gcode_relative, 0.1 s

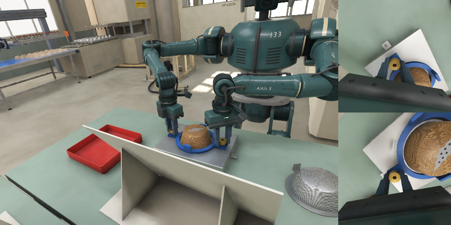R 485 -241 59, 0 0 -100, 38 93 0, 28. L 484 -36 59, 0 0 -100, 67 -74 0, 28. Base. Camera 1038 129 478, -74 -50 -45, -51 85 -11

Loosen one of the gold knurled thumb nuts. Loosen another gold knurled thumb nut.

T1 G91 G1 X0.1 Y0.0 Z0.0 A-0.2 B0.2 C11.7 S0.4
T2 G91 G1 X-0.6 Y0.6 Z0.1 A-0.1 B0.2 C11.8 S0.2
